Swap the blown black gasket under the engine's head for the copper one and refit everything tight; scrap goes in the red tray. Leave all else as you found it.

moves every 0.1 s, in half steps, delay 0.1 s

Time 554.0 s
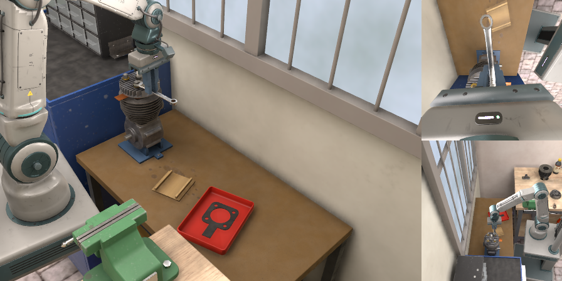C538 R459671525500600500434500425013e410572464

R497498497500508500500
R494498493500516500500
R489500489500526500500
R487500489500534500500
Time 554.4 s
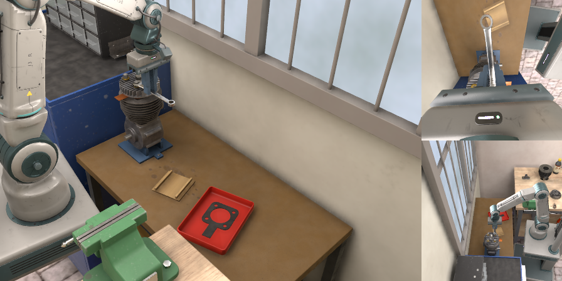C538 R458671524500600500428500430013e410572463

R482500485499540502500
R479500483499546502500
R478500485499546502500
R475500486499546502500
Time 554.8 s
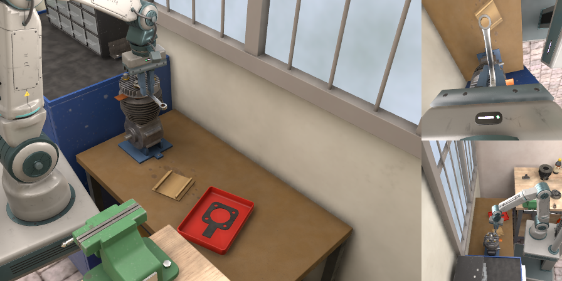C538 R456671523501600500416501445013e407571461

R475500488499546504500
R472500489499546504500
R472500489499544504500
R471500491499544504500
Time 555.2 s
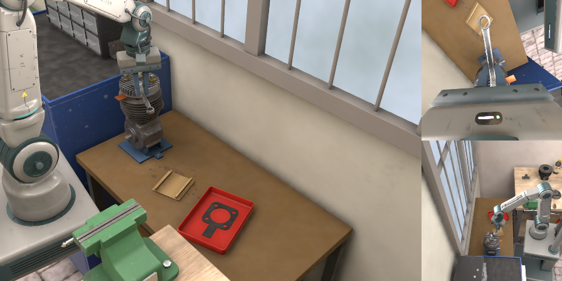C538 R452671521501600501404501472013e404570459

R471500493499544504500
R468500494499546504500
R467500498499546504500
R466500500499544504500
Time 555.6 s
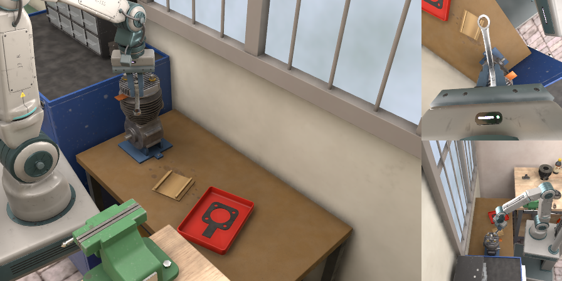C538 R449671520502600500400502497013e402570457

R465500501499542504500
R464500503499542504500
R466500504500536504500
R470500506500528504500
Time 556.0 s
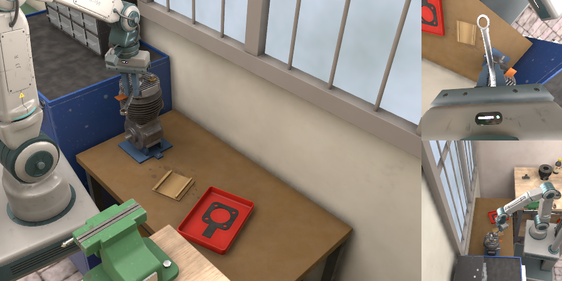C538 R445671520502600500402502521014e400570456

R474500505500520506500
hold
hold
R488500504500498504500
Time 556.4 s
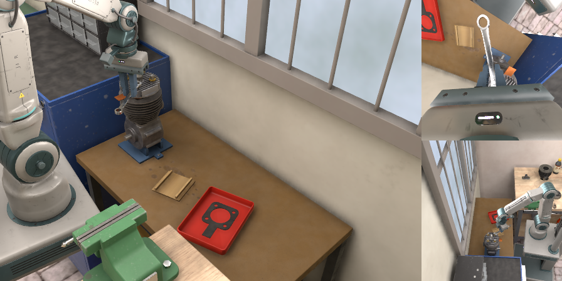C538 R444671520502600500404502527014e400570456

R495500502500488504500
R502500501500482504500
R509500499500480504500
R508500497499484502500
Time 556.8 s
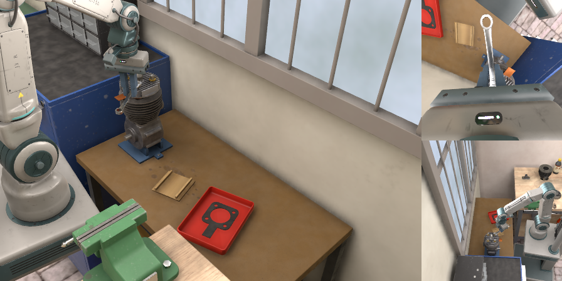C538 R445671520501600500402501521013e400570456

R503500497
R502500490
R502500484
R502500479
